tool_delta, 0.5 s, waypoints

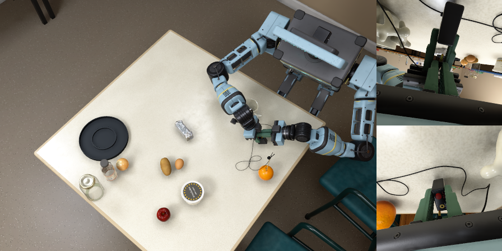R 301 1629 843, 44 89 -11, 24 0 97, 21. L 300 1577 841, -86 46 23, -25 1 -97, 6. Base. Camera 1680, -2 87 49, 100 3 0

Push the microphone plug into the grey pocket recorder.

R500500500500500500479 L507499494500500500495 B500500500
